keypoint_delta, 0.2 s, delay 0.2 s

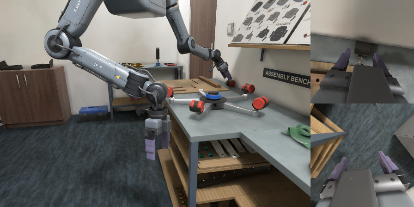R 1 375 627, 0 99 -12, -51 -10 -85, 94. L 553 289 1529, 55 84 6, 11 0 -99, 70. Base. Camera 363, -1 30 95, 100 3 0

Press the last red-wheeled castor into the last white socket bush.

R500500500 L525538503500500501499500501 B500500500
